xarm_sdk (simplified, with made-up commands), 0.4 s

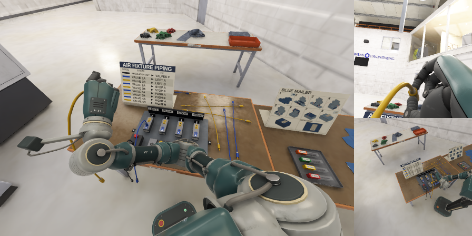R 503 73 1336, 94 3 -34, 32 -43 85, 2, tips 17 35 106, 19 60 108, 6 44 67, -9 40 60, -19 36 57. Base. Head -23 50. Camera 124 -32 1561, 59 -25 -77, -39 -92 0
arm.set_servo_cartesian([502.6, 73.3, 1335.6, 112.0, -24.2, 82.2])
arm.set_gripper_position(16)
arm.move_thumb(16.9, 35.1, 106.1)
arm.move_index(18.7, 59.9, 108.3)
arm.move_middle(6.2, 43.8, 66.5)
arm.move_ring(-9.3, 39.9, 60.2)
arm.move_little(-19.2, 36.0, 57.1)
base.move(0.0, 0.0, 0.0)
head.move(-22.8, 50.4)

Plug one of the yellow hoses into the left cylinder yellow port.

arm.set_servo_cartesian([502.5, 73.2, 1335.7, 112.1, -24.2, 82.1])
arm.set_gripper_position(0)
arm.move_thumb(20.4, 57.7, 91.2)
arm.move_index(23.1, 37.3, 91.4)
arm.move_middle(6.2, 43.9, 67.0)
arm.move_ring(-9.4, 40.1, 59.9)
arm.move_little(-18.7, 36.4, 57.1)
base.move(-2.3, -20.7, 1.3)
head.move(-22.7, 50.3)
